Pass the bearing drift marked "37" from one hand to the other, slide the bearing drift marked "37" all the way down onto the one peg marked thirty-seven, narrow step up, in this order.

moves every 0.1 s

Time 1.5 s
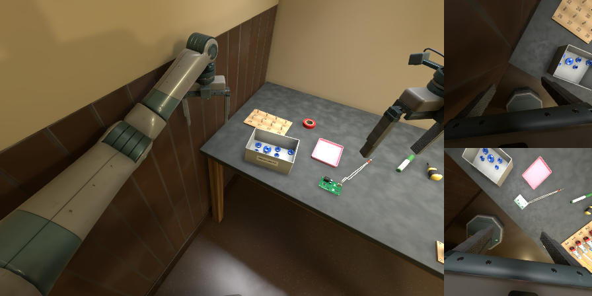C547 R608595336500600500600500509128e662541271 L487622397500600500600500509128e443585330

R499499499 L499499499500500500484
L506499500501502500500
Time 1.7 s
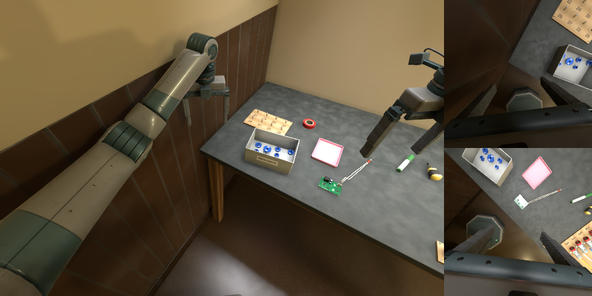C547 R608595336500600500600500509128e662541271 L487622397500600500600500509112e443585330

L516500503503504499473e506491503
L531502507506507498500e513490503
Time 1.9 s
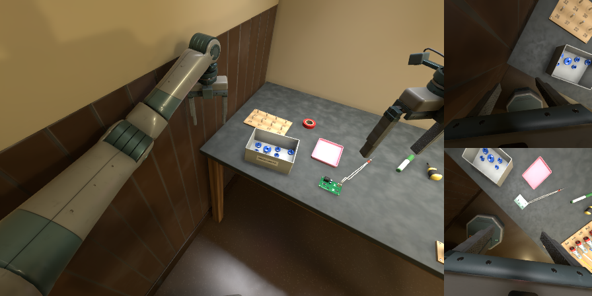C547 R608595336500600500600500509128e662541271 L490622398500600501600500507096e444584330

L546504512509511497483e522490502
L558506514511514496500
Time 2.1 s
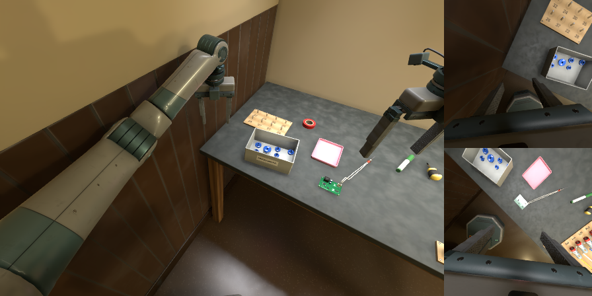C547 R608595336500600500600500509128e662541271 L497623400502600506600498501079e446583331

L565508515513517496484
L568510515514518495500
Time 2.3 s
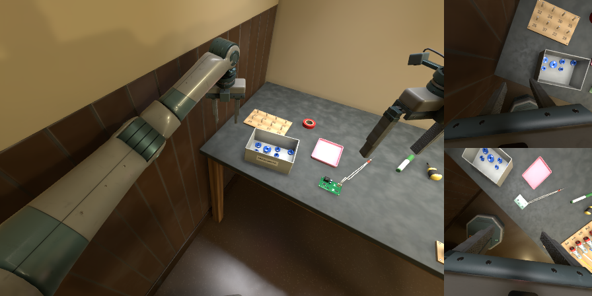C547 R608595336500600500600500509128e662541271 L507625402505599512600496491063e451582330

R499498498 L568512514515519495484
L565514512515519495500
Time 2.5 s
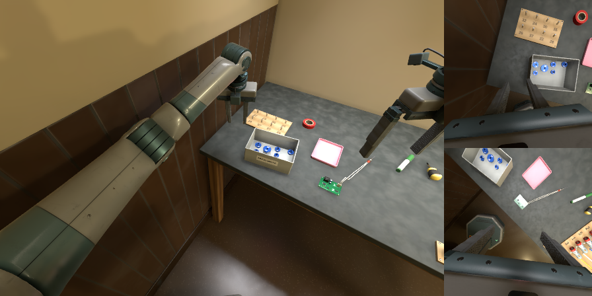C547 R608595336500600500600500509128e662541271 L518627405509598519598495481047e457582329

L562516510516519494500
L558519507516520494500
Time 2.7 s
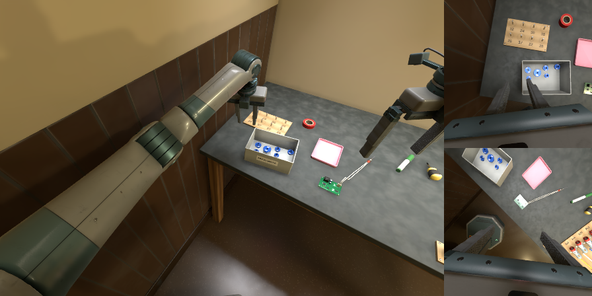C547 R608595336500600500600500509128e662541271 L528630407513596526595495470047e462584328

L554521505516520494500
L549523502516520495500
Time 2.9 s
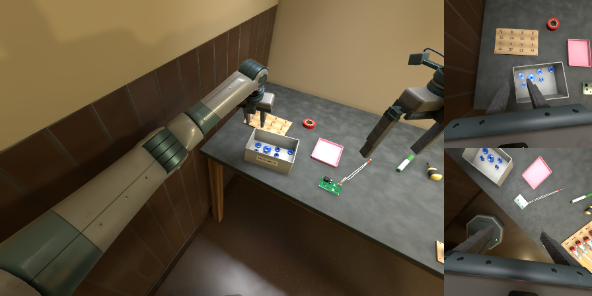C547 R608595336500600500600500509128e662541271 L536633408519593532591495460047e464587327

L546525500515520495500
L541528497515519495500
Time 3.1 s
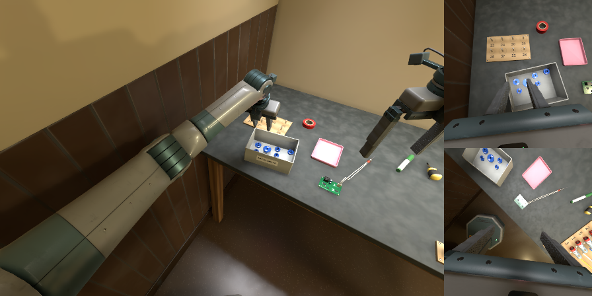C547 R608595336500600500600500509128e662541271 L544638408525590536586496450047e466590325

L536533496514518495500e502526487
L527539495512515495500
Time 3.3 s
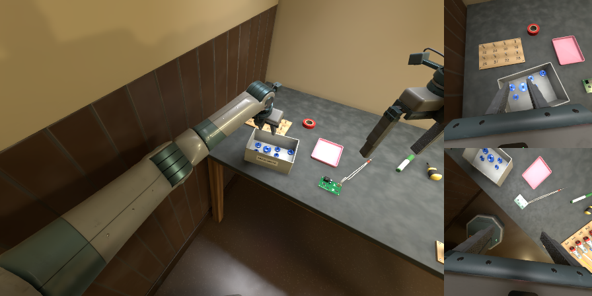C547 R608595336500600500600500509128e662540271 L550643408531586540581499441047e467594323

L517545496508510496500
L508544497
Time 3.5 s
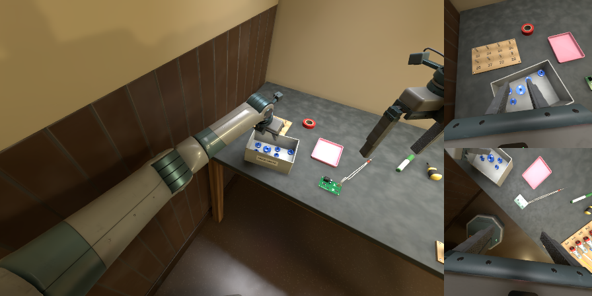C547 R608595336500600500600500509128e662540271 L552650407535584542578500437047e467598321

L503537498502502499500
L500525498
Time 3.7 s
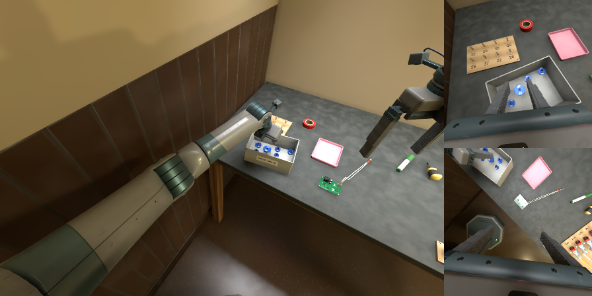C547 R608595336500600500600500509128e662540271 L553656407535583542577500436047e468601319

hold
hold
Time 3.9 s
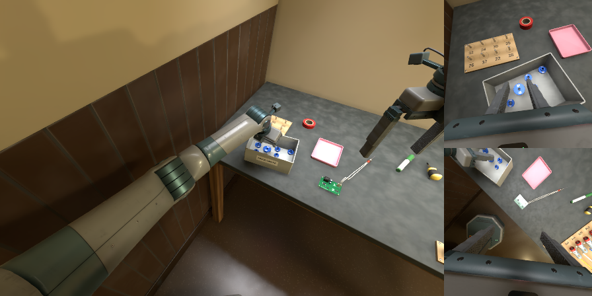C547 R608595336500600500600500509128e662540271 L553659407535583543577500436047e468602318

hold
hold
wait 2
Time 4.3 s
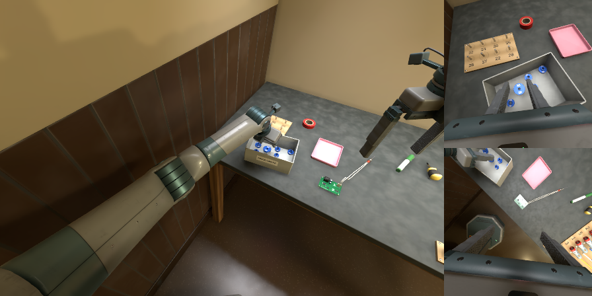C547 R608595336500600500600500509128e662540271 L553659407535583543577500436047e468603318

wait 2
L499498498
L498497497
hold
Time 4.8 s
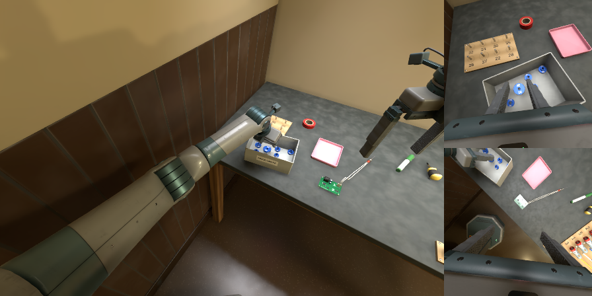C547 R608595336500600500600500509128e662540271 L553659407535583543577500436047e468603318

hold
hold
hold
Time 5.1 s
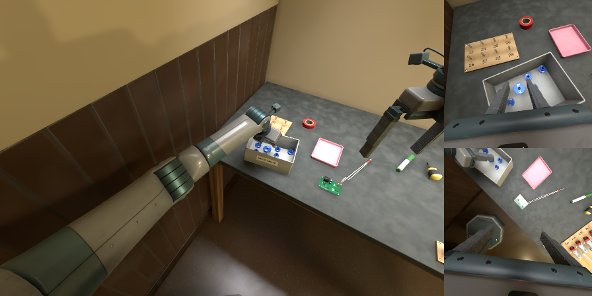C547 R608595336500600500600500509128e662540271 L553658407535583543577500436047e468603318

L500508499
L500517500
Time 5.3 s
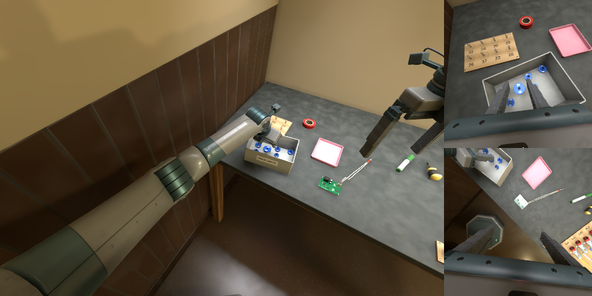C547 R608595336500600500600500509128e662540271 L553660407535583543577500436047e468603318

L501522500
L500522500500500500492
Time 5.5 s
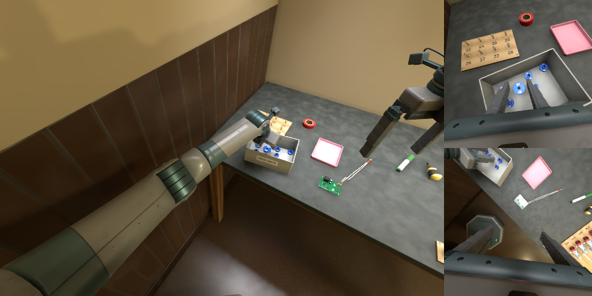C547 R608595336500600500600500509128e662540271 L553664407535583543577500436047e469604317

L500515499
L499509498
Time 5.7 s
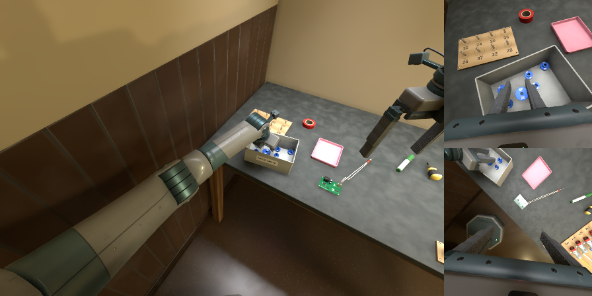C547 R608595336500600500600500509128e662540271 L553666407535583542577500436039e470604317

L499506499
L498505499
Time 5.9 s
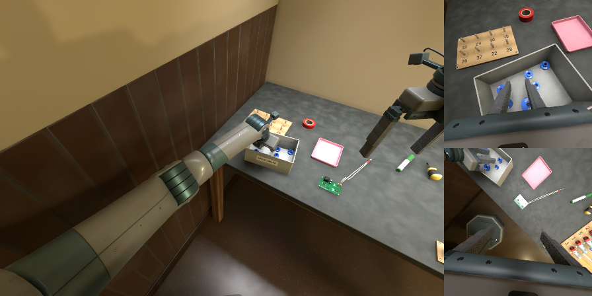C547 R608595336500600500600500509128e662540271 L553667407535583542577500436039e471604316

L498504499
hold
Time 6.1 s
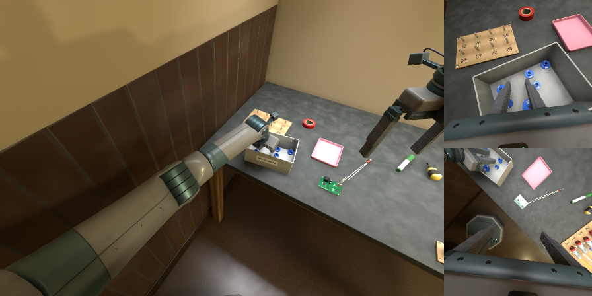C547 R608595336500600500600500509128e662540271 L553668407535583542577500436039e471604316

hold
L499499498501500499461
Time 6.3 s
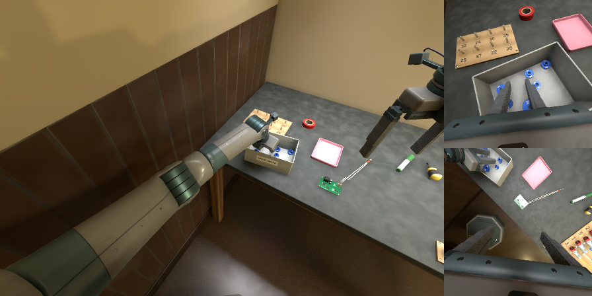C547 R608595336500600500600500509128e662540271 L553669407535583542577500436039e471605316

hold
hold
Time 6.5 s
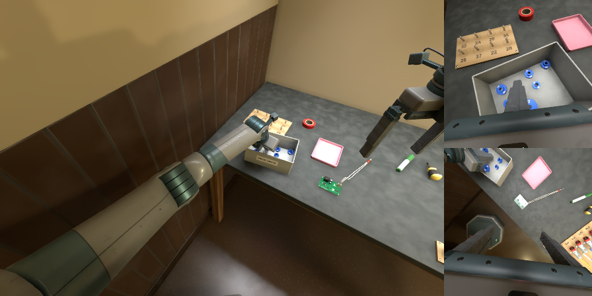C547 R608595336500600500600500509128e662540271 L553669407536583543577500436000e471605316

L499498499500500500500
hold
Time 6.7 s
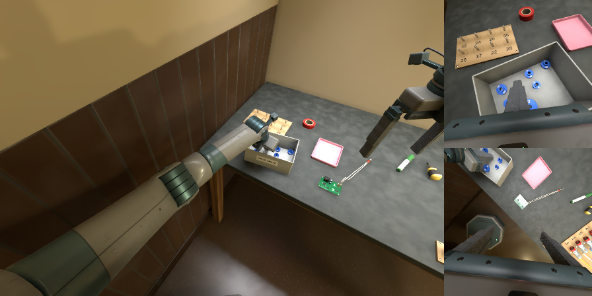C547 R608595336500600500600500509128e662540271 L553669407536583543577500436000e470605316

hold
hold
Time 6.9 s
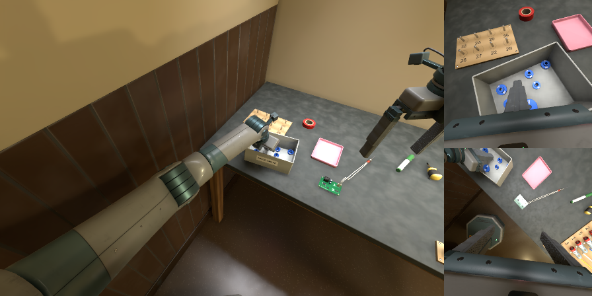C547 R608595336500600500600500509128e662540271 L553669407536583543577500436000e471605316

L498492495498498501512
L496486491495496503524
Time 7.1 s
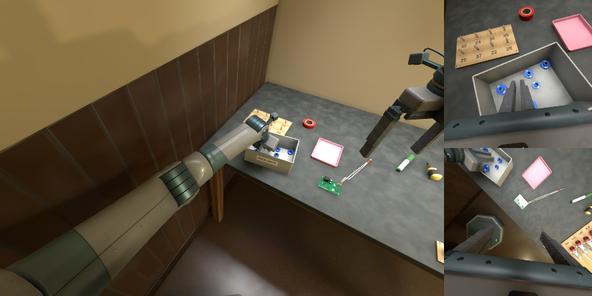C547 R608595336500600500600500509128e662540271 L553668407535584542577500437024e471605316

L494479486492493505500
L493475482490491507512
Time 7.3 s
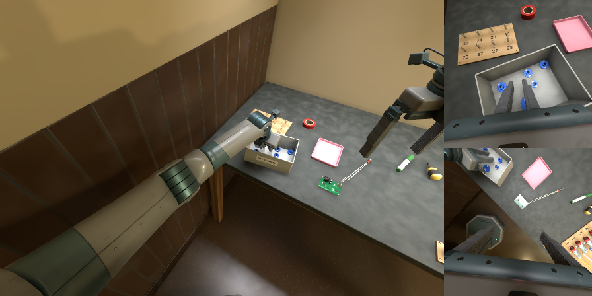C547 R608595336500600500600500509128e662540271 L552665405531586540580499440036e471604317

L493476480488489508500
L493479479488488508512
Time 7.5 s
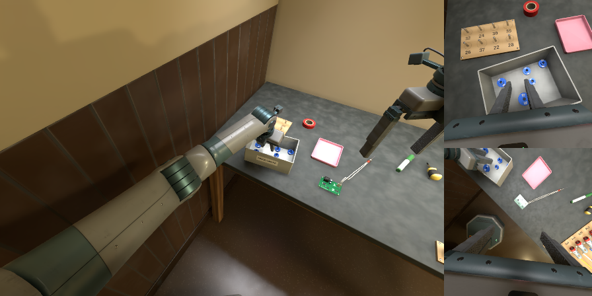C547 R608595336500600500600500509128e662540271 L551661402525590536583499445048e472601318

L493482478487488508500
L492485479488489508500e519472507
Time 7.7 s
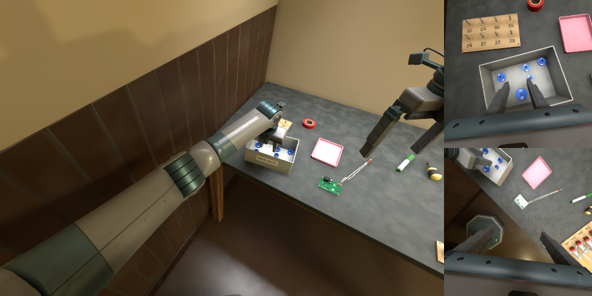C547 R608595336500600500600500509128e662540271 L550659399519593531587499451048e475598318

L493487482489491507500e517472506
L494489486492493506500e514475506
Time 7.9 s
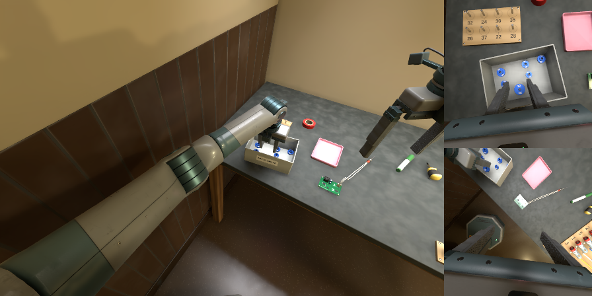C547 R608595336500600500600500509128e662540271 L549657396514595527589499455048e477594320

L496493490495495504500
hold
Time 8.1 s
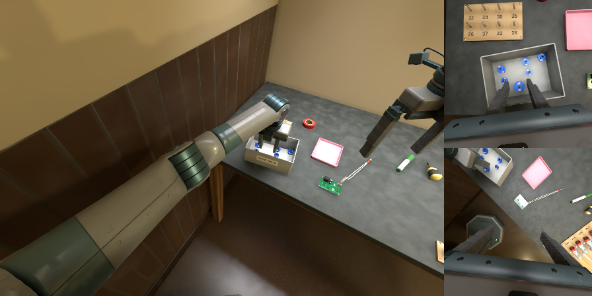C547 R608595336500600500600500509128e662540271 L549656395511596524591500457048e478591320

hold
hold
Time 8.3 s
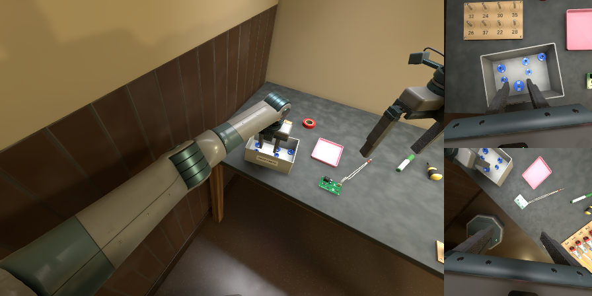C547 R608595336500600500600500509128e662540271 L549655395511597524591500458048e479591320

hold
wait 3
Le501491503
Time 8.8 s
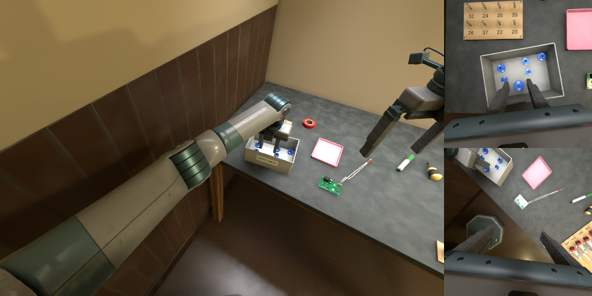C547 R608595336500600500600500509128e662540271 L549656395511597524591500458048e479591320

Le498487506
Le497484507
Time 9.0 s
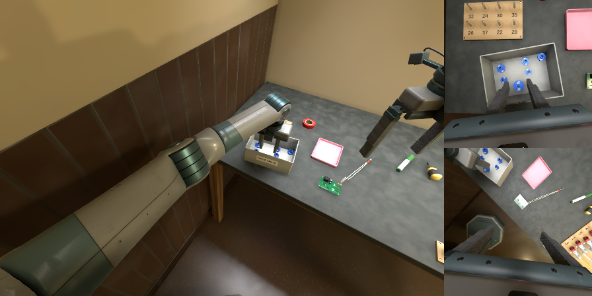C547 R608595336500600500600500509128e662540271 L549656395510597524591501458048e478589321

Le498483507
L498502498e499485506
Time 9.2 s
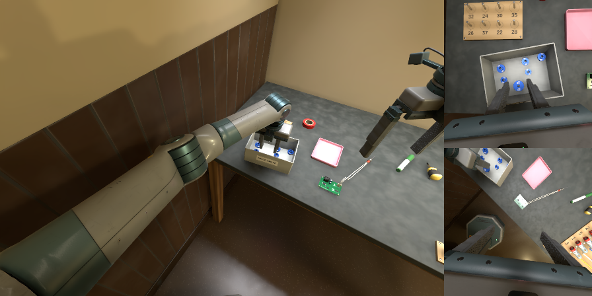C547 R608595336500600500600500509128e662540271 L549656395510596524591501458048e477587322

L497511497e500492503
L497520496
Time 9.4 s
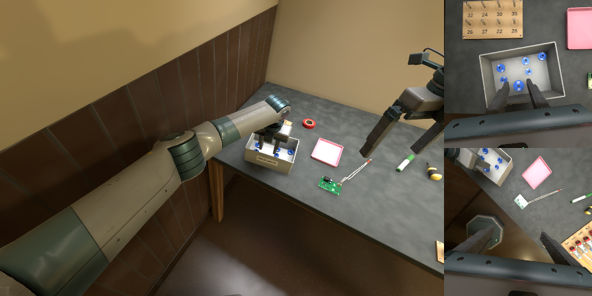C547 R608595336500600500600500509128e662540271 L549658394510597524591501458048e476585324

L497527496
L497529496
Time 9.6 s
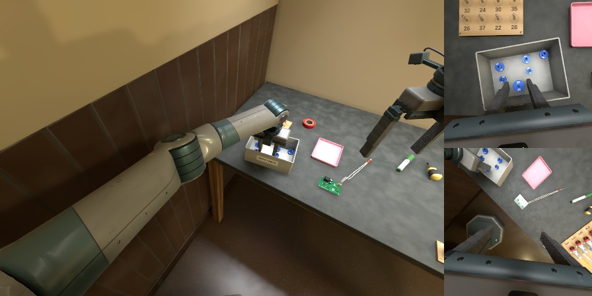C547 R608595336500600500600500509128e662540271 L549662394510597524591500458048e476586323

L498526496
L498521497
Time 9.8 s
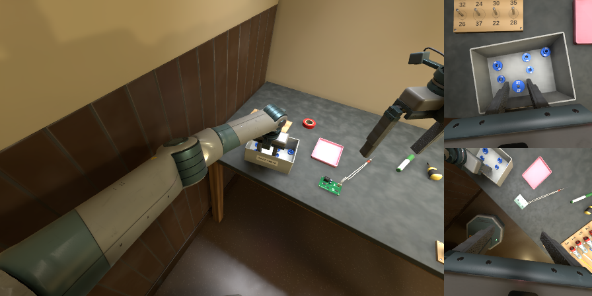C547 R608595336500600500600500509128e662540271 L548667394510597524591500458048e477588322

L499513498
hold
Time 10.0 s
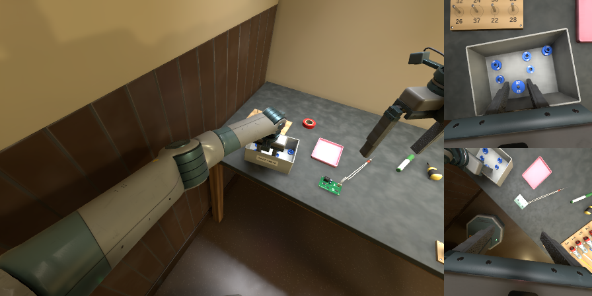C547 R608595336500600500600500509128e662540271 L548669394510597524591500458048e478590321

L499502498
hold
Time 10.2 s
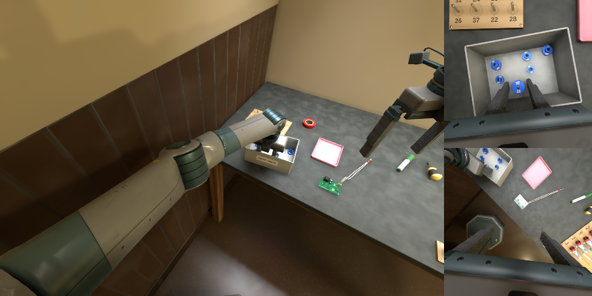C547 R608595336500600500600500509128e662540271 L548669394511597524591500458048e478590321

L499499498500500500460
L499498498500500500460
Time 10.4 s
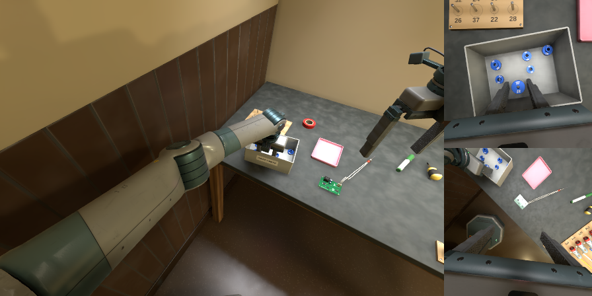C547 R608595336500600500600500509128e662540271 L548669394510597524591500458036e479590321

L499498498500500499460
L499498498500500499490
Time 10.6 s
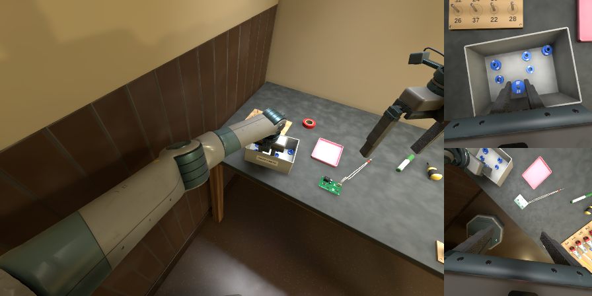C547 R608595336500600500600500509128e662540271 L548669394511597524591500458036e479590321

L498499498500500500490
L498498498500500500490
hold
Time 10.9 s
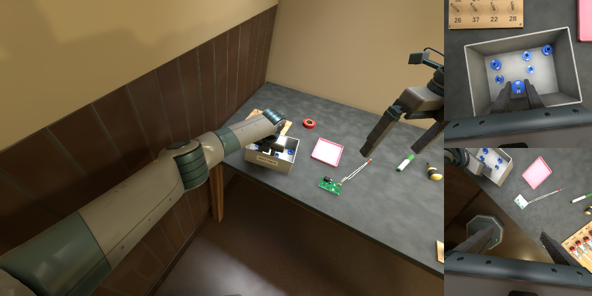C547 R608595336500600500600500509128e662540271 L548669394511597524591500458036e478590321

hold
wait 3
L499488498
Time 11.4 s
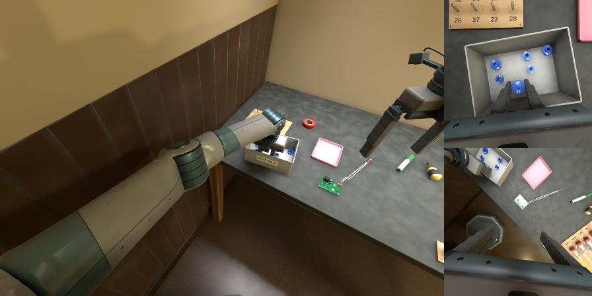C547 R608595336500600500600500509128e662540271 L548669394511597524591500458036e478590321

R498499500500500500487 L499476498
R496502503499503502500 L499459499
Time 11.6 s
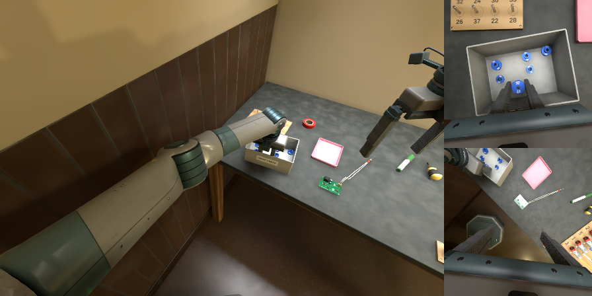C547 R608595336500600500600500509123e662540271 L548667393511597524591500458036e477589322

R493505508498506505479 L498447499500500499500
R489509515496510509500 L500440499500500496500e484476515
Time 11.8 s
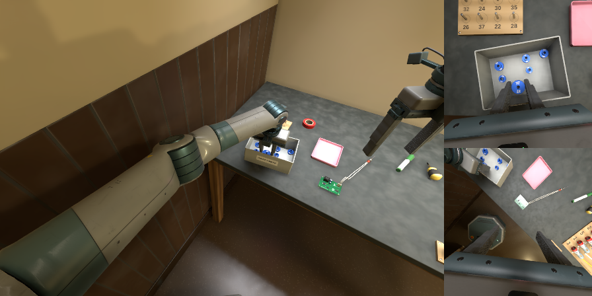C547 R607596337498600499600502507102e661540272 L548659394511596524591500458036e475587324

R485512521494513512487 L503442499500500492500
R483513526493515514500 L506455500501499486500
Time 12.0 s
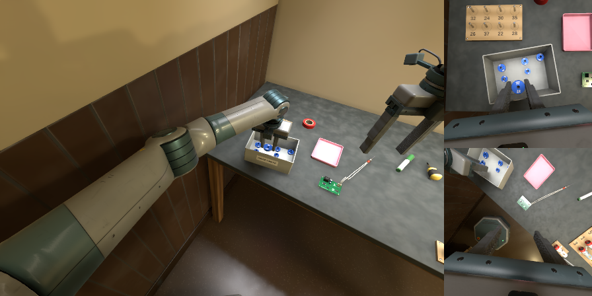C547 R605598340492600496600508500089e661540274 L549650394514596524591497458036e471584326

R481514528492517515487 L509471500501499480500
R480515529492517515500 L511482501502498477500
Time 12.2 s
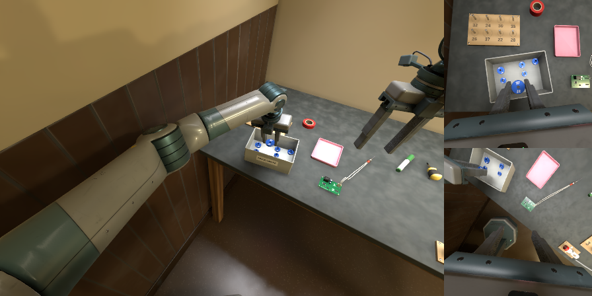C547 R603600344483598493598516491076e659540278 L550645394523594525590489459036e465584327

R480515530492518515487 L511487501502498475500
R480515530492518516500 L511488501503498474500
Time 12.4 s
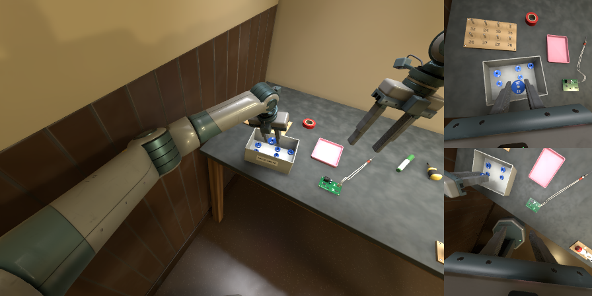C547 R599603349474596490595523480063e658540281 L552643394534590526589478460036e460588327

R481515530492518516487 L511488501503498474500
R481514531492518516500e490503521 L511488501503499474500
